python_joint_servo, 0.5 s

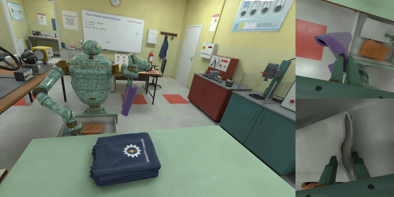R joints 73 25 -94 79 -132 59 46, 552 -73 675, 19 28 -94, -1 -96 -28, 33. L joints 140 68 -101 115 -110 119 9, 441 314 1090, 14 -8 -99, 1 -100 9, 8. Torso joints 246. Base. Camera 1447 147 1459, -86 29 -41, 26 96 13
right.servo_j([1.271, 0.434, -1.633, 1.378, -2.299, 1.032, 0.808])
right.gripper.move(0.033)
left.servo_j([2.440, 1.184, -1.770, 2.005, -1.920, 2.081, 0.152])
left.gripper.move(0.008)
torso.move(0.246)
base.move(0.000, 0.000, 0.000)

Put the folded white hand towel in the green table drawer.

right.servo_j([1.340, 0.457, -1.709, 1.421, -2.374, 1.156, 0.825])
left.gripper.move(0.006)
